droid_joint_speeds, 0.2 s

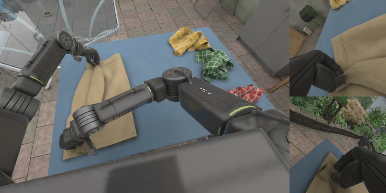R joints 61 -2 -96 107 47 -57 20, 248 219 821, 0 5 -100, -5 100 5, 6, tips 12 32 103, 18 49 106, 3 52 105, -11 50 103, -25 51 93. L joints 61 24 -54 55 73 -64 -34, 656 147 822, -4 5 -100, -61 79 7, 4, tips 13 -32 103, 18 -49 105, 3 -48 105, -11 -51 103, -25 -53 93. Torso joints 677. Base. Head -12 60. Camera 119 -12 1330, 49 -10 -87, -21 -98 0

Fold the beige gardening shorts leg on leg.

[-0.18, -0.02, 0.13, -0.04, -0.03, -0.10, -0.15, 0.58, -0.002, -0.036, 0.001, 0.001, 0.027, -0.005, 0.005, 0.022, -0.001, 0.005, 0.029, -0.002, 0.005, 0.008, -0.004, 0.03, 0.00, -0.02, -0.03, 0.01, -0.06, -0.03, 0.58, -0.003, 0.034, 0.003, -0.006, -0.026, -0.006, 0.000, -0.036, -0.001, 0.003, -0.015, -0.004, 0.001, -0.006, -0.001, -0.001, 0.000, 0.000, 0.00, 0.00, 0.00]
